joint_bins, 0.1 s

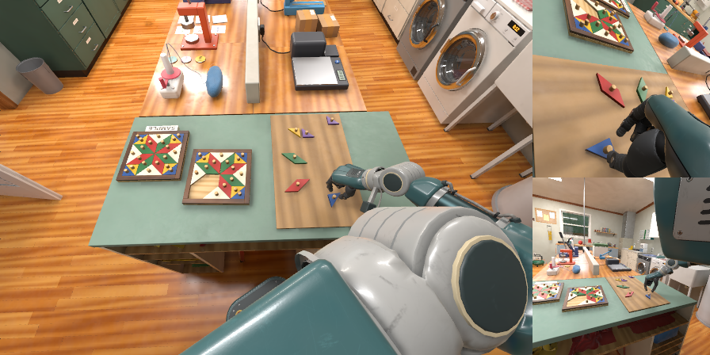R joints -65 45 35 120 71 -36 -27, 248 -390 63, 0 0 -100, 96 28 0, 12, tips 15 28 125, 15 66 126, 7 44 74, -10 40 66, -22 39 59. Torso joints 851. Base. Head -32 60. Camera 105 -40 695, 42 -26 -87, -52 -85 0

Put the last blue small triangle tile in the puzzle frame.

128 128 128 128 128 128 127 31 128 128 128 128 128 128 128 128 128 128 128 128 128 128 128 128 128 128 128 128 128
